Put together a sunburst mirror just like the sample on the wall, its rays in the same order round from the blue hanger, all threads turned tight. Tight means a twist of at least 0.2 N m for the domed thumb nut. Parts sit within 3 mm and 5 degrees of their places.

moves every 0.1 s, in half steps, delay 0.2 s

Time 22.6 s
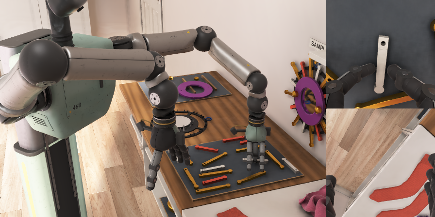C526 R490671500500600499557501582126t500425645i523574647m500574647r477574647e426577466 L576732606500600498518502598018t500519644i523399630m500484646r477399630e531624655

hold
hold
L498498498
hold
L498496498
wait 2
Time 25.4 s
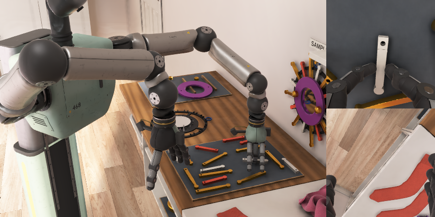C526 R490671500500600499557501582126t500425645i523574647m500574647r477574647e426577466 L576733606500600498518502598011t500515645i523397629m500487647r477397629e531625654

Lt500488495i500506505m500518491r500506505
L498496498t500487495i500506505m500518492r500506505
L498486500500498500500i500506505m500518492r500506505
L495474505500496500500i500507505r500507505
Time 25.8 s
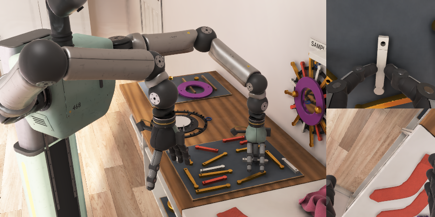C526 R490671500500600499557501582126t500425645i523574647m500574647r477574647e426577466 L576733605500600498518502598008t500514644i523401632m500488646r477401632e531625654

L486456520500490500500
L477446534500482500500i500506504r500506504
L462454558500470500500i500506504r500506504
L450470577500462500500
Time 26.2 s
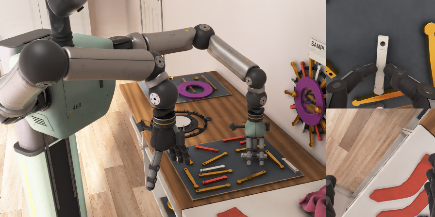C526 R490671500500600499557501582126t500425645i523574647m500574647r477574647e426577466 L575726608500600498513502599007t500513645i523410639m500488646r477410639e530623657

L440486594500456502500
L435496601500456502500
L431498608500454500500
L431498608500452500500
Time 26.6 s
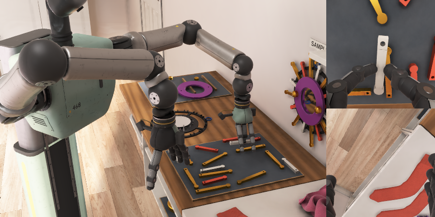C526 R490671500500600499557501582126t500425645i523574647m500574647r477574647e426577466 L564721625501600498484502599007t500513645i523415642m500488646r477415642e519623675

L431498608500452502500
L432500604500456502500
L430500606500454500500e400504556
Re502500502 L430500606500454500500e400476548
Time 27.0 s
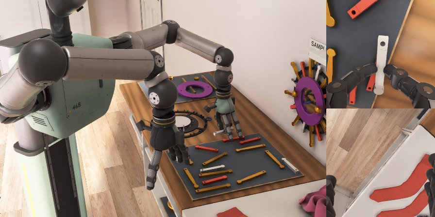C526 R490671500500600499557501582126t500425645i523574647m500574647r477574647e426577466 L549721649501600498451502587007t500513645i523415642m500488646r477415642e499627694

Re502502502 L430500606500454500500e408452536
L431498608500454502500e410454527
L432496608500456500500e404468522
L434498607500456500500e409484515
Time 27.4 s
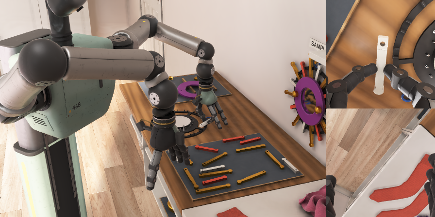C526 R490671500500600499557501582126t500425645i523574647m500574647r477574647e426577466 L534722673502600499424502565007t500513645i523415642m500488646r477415642e476623705

L431500608500454500500e412492508
L432500606500454500500e417496503
L432498606500452500500
L437496599500456500500
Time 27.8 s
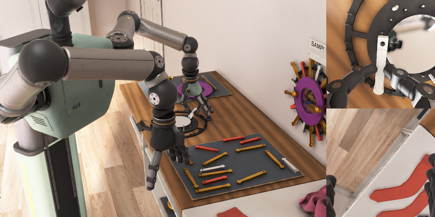C526 R490671500500600499557501582126t500425645i523574647m500574647r477574647e427577466 L520721696502600499407502535007t500513645i523415642m500488646r477415642e456618709

L444500585502460500500
L456506566502466500500
L473520543500476500500
L483532526500486500500e498520502
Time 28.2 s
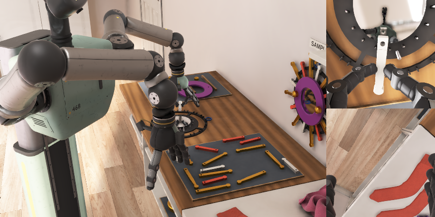C526 R490671500500600499557501582126t500425645i523574647m500574647r477574647e426578466 L507722716503600500400503504007t500513645i523415642m500488646r477415642e441616708

L494530510e507520503
L497522503e504516501
L498512498
hold
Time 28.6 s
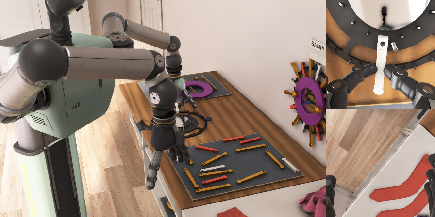C526 R490671500500600499557501582126t500425645i523574647m500574647r477574647e427577466 L505728721502600500400502495007t500513645i523415642m500488646r477415642e440619708

hold
hold
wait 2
L498498500
L498498500500498500500
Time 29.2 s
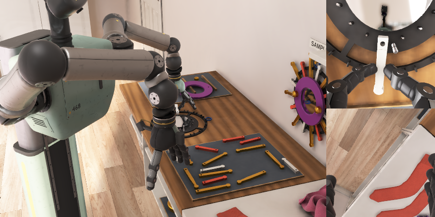C526 R490671500500600499557501582126t500425645i523574647m500574647r477574647e426578466 L505729721502600500400502496007t500513645i523415642m500488646r477415642e440621708

hold
hold
L494502499
L491504498502500500500
L493506497
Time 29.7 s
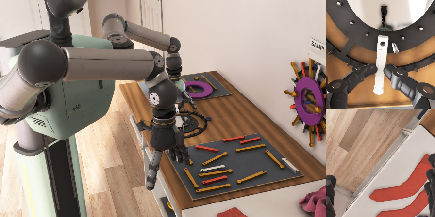C526 R490671500500600499557501582126t500425645i523574647m500574647r477574647e426578466 L505729721502600500400502495007t500513645i523415642m500488646r477415642e440621708

L496506499
L498508500
L498508500
L498506500
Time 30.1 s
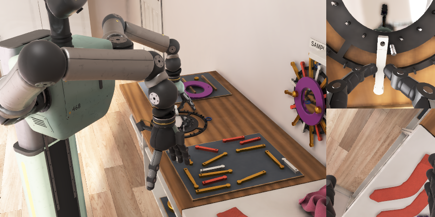C526 R490671500500600499557501582126t500425645i523574647m500574647r477574647e426578466 L504730721502600501400502495007t500513645i523415642m500488646r477415642e439621708

L498506498
L498504498
L498502498
L498500500
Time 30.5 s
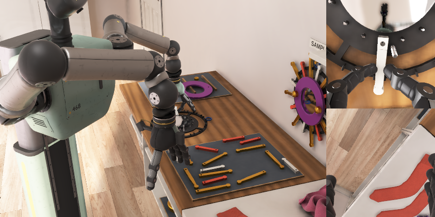C526 R490671500500600499557501582126t500425645i523574647m500574647r477574647e426578466 L504732721502600501400502495007t500513645i523415642m500488646r477415642e440622708

hold
hold
Lt500491496m500514494
L498500498t500497499m500505498
Lt500501500m500499500
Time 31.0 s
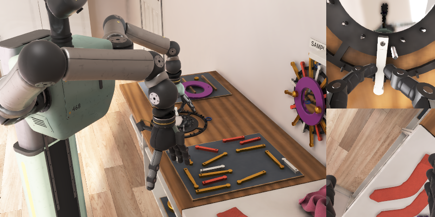C526 R490671500500600499557501582126t500425645i523574647m500574647r477574647e426578466 L504733721502600501400502495007t500513645i523415642m500488646r477415642e440622708

L498498500
L498496500t500501500
L498494498t500501500m500499500
L498486498t500503500m500498500
L498474498500502500500t500508500i500494496m500493500r500494496
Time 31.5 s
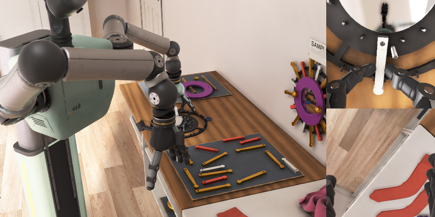C526 R490671500500600499557501582126t500425645i523574647m500574647r477574647e426578466 L504733721502600501400502495011t500515645i523415642m500486647r477415642e440622708

L500460490498504500500t500509500i500491494m500492500r500491494
L505452478498506500500t500507500i500487491r500487491
L512464456500514500500i500488491r500488491
L518480434500520500500
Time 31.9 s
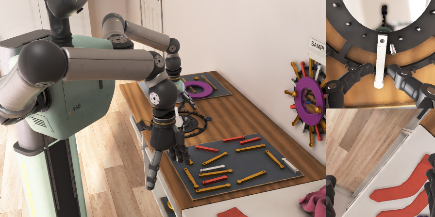C526 R490671500500600499557501582126t500425645i523574647m500574647r477574647e426578466 L504729721502600501400502496019t500519645i523413641m500483647r477413641e439620708

L526490408500526500500i500495495r500495495e521506503
L532496390500530500500i500497497r500497497
L530498380500530500500
L530498374498530500500i500496496r500496496
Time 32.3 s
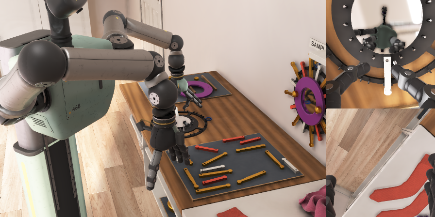C526 R490671500500600499557501582126t500425645i523574647m500574647r477574647e426578466 L509723706502600500401502510029t500524645i523400631m500477647r477400631e441618708

L527498375498530500500i500496496r500496496e570512502
L525498375500532500500e582520498
L523498376500530500500
L520498374500530500500
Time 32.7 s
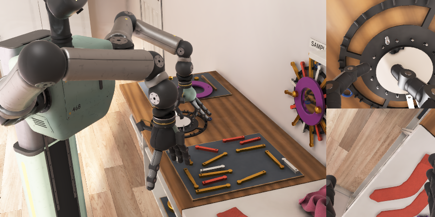C526 R490671500500600499557501582126t500425645i523574647m500574647r477574647e426578466 L515723683502600500405502530029t500524645i523401632m500477647r477401632e455620709

L518498373500530500500
L516498373500530500500
L513498370498532500500
L512496374498530500500
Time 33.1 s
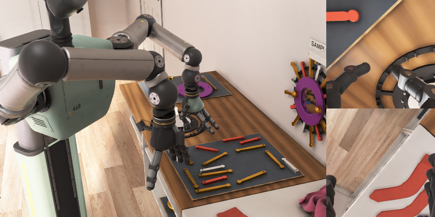C526 R490671500500600499557501582126t500425645i523574647m500574647r477574647e426578466 L520723656502600500414502551029t500524645i523401632m500477647r477401632e477623705

L510496373500530500500
L507498371500532500500
L505498372500532500500
L501498372500530500500e598512389
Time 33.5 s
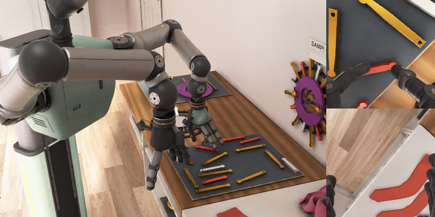C526 R490671500500600499557501582126t500425645i523574647m500574647r477574647e426578466 L524723625501600499430502571029t500524645i523401632m500477647r477401632e504627691

L499498369498530498500e589496377
L499498373500530498500e578476367
L498498375500530500500e565474362
L495502378500530500500e549474366
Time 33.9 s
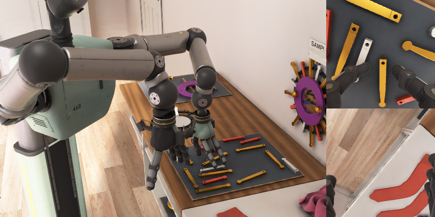C526 R490671500500600499557501582126t500425645i523574647m500574647r477574647e426578466 L525723600501600499446502584029t500524645i523401632m500477647r477401632e525630666

L493516399500528500500e531490384
L494524419498524500500
L496524446498516498500
L496518466498510498500
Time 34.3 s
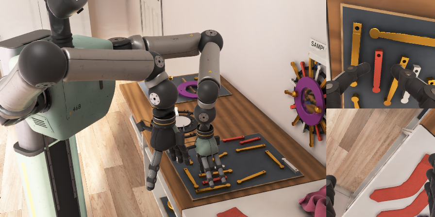C526 R490671499500600499557501582126t500425645i523574647m500574647r477574647e426578467 L525724573501600499466501594029t500524645i523401632m500477647r477401632e536625638

L496510484
hold
L498498500500500500500
hold
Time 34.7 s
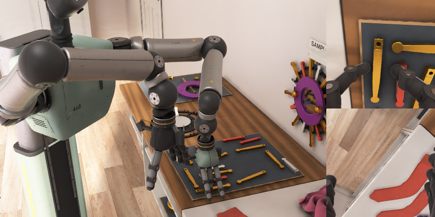C526 R490671500500600499557501582126t500425645i523574647m500574647r477574647e426578467 L525729563501600498477502597029t500524645i523401632m500477647r477401632e537627629

Re508494498 L500498500t500498500i500496497m500502500r500496497e499494496
L503500497m500503499
L507504494t500494498i500498498m500509497r500498498
L503510497t500498500i500499499m500502500r500499498
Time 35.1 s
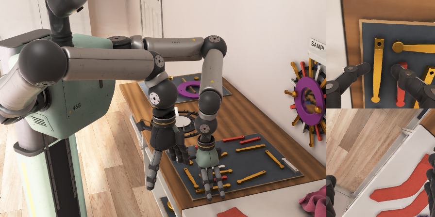C526 R490671500500600499557501582126t500425645i523574647m500574647r477574647e426577466 L525729563500600498477502597029t500524645i523401632m500478647r477401632e537627629

L502514498t500496499i500501500m500506499r500501500
L498514500t500501501i500499499m500497502r500499499
L496512501t500501501m500498501
hold
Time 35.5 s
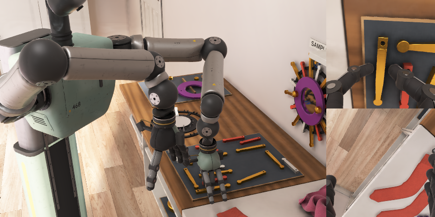C526 R490671500500600499557501582126t500425645i523574647m500574647r477574647e427577466 L526732562500600499477502597019t500520644i523399630m500483646r477399630e537628628

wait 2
L500500500t500497500m500504500
L502500500500498500500t500496500m500505500
L500500498m500505500
Lt500496500m500505500
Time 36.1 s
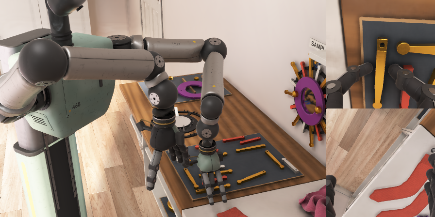C526 R490671500500600499557501582126t500425645i523574647m500574647r477574647e427577466 L526733562500600499477501597021t500520645i523397629m500481647r477398629e537629627

Lt500496500m500505500
L500500500t500496500m500505500
L498500500t500496500m500505500
Lt500497499i500501501m500506498
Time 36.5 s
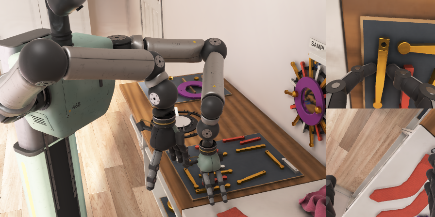C526 R490671500500600499557501582126t500425645i523574647m500574647r477574647e427577466 L526733562500600499476501597013t500517645i523397629m500487647r477398629e537629627

Lt500491496i500505504m500515492r500504504
Lt500485493i500506505m500524487r500506505
Lt500484493i500506505m500524487r500506505
L498498498t500484493i500506505r500506505
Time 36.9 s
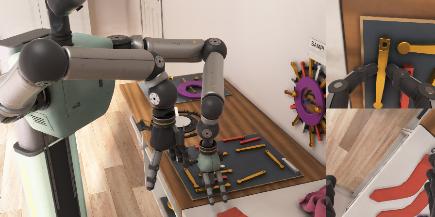C526 R490671500500600499557501582126t500425645i523574647m500574647r477574647e427577466 L526733562500600499476501597008t500516645i523400631m500490646r477399630e537629627

L498488500i500506505r500506505
L497476505498498498500i500507505r500507505
L497458521500496498500i500507504
L497446542500492500500i500506504r500504503
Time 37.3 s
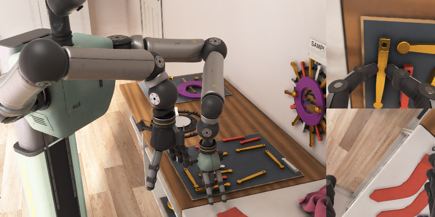C526 R490671499500600499557501582126t500425645i523574647m500574647r477574647e427577466 L526731562500600498476502597007t500515644i523406637m500490646r477406636e537628627

L499450566500486500500i500507504r500505503
Re504502501 L498468589500482500500i500507504e481482588
L498486605500480500500i500504502r500502501e470488603
L496496618500478502500i500503502r500502501
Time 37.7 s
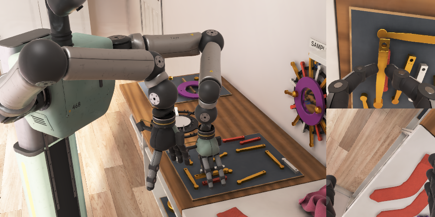C526 R490671499500600499557501582126t500425645i523574647m500574647r477574647e427577466 L526722572501600498468502595007t500515644i523414642m500490646r477412641e536624638

L494498625502478502500i500503501r500502501
L493498623502480500500
L493498621500480500500i500501500r500503501
L491500623500478500500i500502501
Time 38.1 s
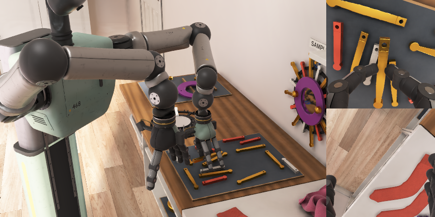C526 R490671500500600499557501582126t500425645i523574647m500574647r477574647e427577466 L526721598501600498454502589007t500515644i523419644m500490646r477415642e527623664

L493500621502478500500r500503501
L491498623502480500500r500504502
L491498621500480500500
L489500620500478500500
